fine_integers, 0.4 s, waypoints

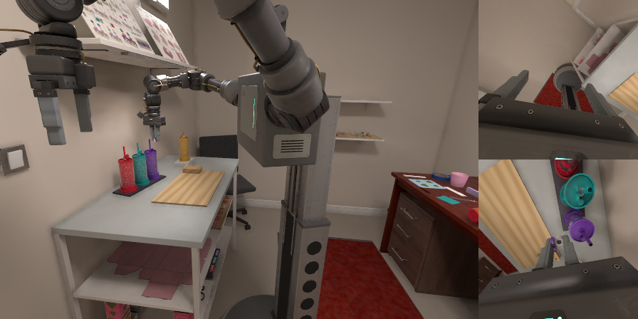R 508 -556 1108, 0 1 -100, 87 -50 -1, 19. L 547 320 1300, 0 0 -100, 0 -100 0, 110. Base. Camera 350 805 1380, -22 -93 -28, -98 22 2
50788,-55631,110833,-27096,-15703,-32,1885,54748,31979,130010,-31416,1,29,11000,0,0,0

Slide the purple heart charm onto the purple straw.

55154,-60216,112759,-27376,-15390,38,0,54755,31978,130001,-31418,2,37,11000,-11,4,2
